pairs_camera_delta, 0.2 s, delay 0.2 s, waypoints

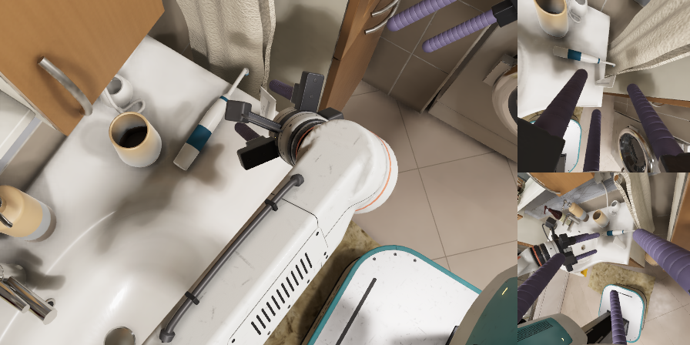R 182 -199 663, -77 32 56, -24 -95 21, 116. L 15 -79 766, -31 -31 90, 20 -95 -26, 71. Camera 912, 0 -27 -96

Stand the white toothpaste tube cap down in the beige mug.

R: position x=-1 y=+0 z=+0 rotation rx=+0.0 ry=+0.0 rz=+0.0 | L: position x=+19 y=-22 z=+30 rotation rx=-0.6 ry=+1.3 rz=-6.6 grip=-10
